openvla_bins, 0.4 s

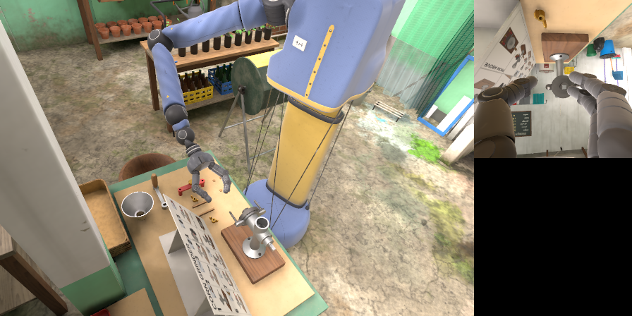R -79 136 1160, 50 85 -15, 82 -41 39, 58, tips 0 -41 177, 15 39 178, -15 40 178. Base. Camera 1964, 9 -69 -72

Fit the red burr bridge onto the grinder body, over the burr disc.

108 112 139 138 41 155 98 128 128 128 128 128 128 128 128 128 128 128 128
